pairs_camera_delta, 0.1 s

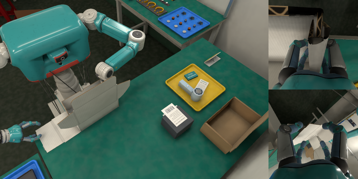R -498 204 972, 62 -4 78, 47 -78 -42, 69, tips 0 -44 123, 40 0 123, 0 39 123, -40 0 123. L -146 35 1119, 0 60 80, 8 -80 60, 21, tips 0 16 121, 13 0 120, 0 -18 120, -15 0 121. Base. Camera 941, 0 -59 -81

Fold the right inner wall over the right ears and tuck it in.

R: position x=+20 y=-11 z=+12 rotation rx=+0.1 ry=+0.1 rz=+0.1 grip=+10 thumb thumb_x=+0 thumb_y=-2 thumb_z=+0 index index_x=+7 index_y=+0 index_z=+0 middle middle_x=+0 middle_y=+8 middle_z=+0 ring ring_x=-7 ring_y=+0 ring_z=+0 | L: position x=-1 y=+7 z=+11 rotation rx=+0.6 ry=-0.3 rz=+0.2 grip=-2 thumb thumb_x=+0 thumb_y=-1 thumb_z=+0 index index_x=+0 index_y=+0 index_z=+0 middle middle_x=+0 middle_y=+0 middle_z=+0 ring ring_x=+2 ring_y=+0 ring_z=-1 | base forward=+0 left=+0 turn_left=+0.0
